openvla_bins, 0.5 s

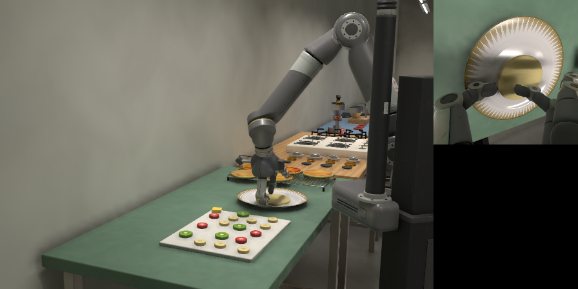R 180 180 1753, 13 87 47, 39 -48 79, 31, tips 0 -29 159, 30 118 163, 0 26 160, -30 125 156. Base. Camera 510, 1 -99 -17

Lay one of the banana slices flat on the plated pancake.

124 114 115 128 128 128 53 128 129 128 128 129 127 128 128 128 128 128 128 128 128 128
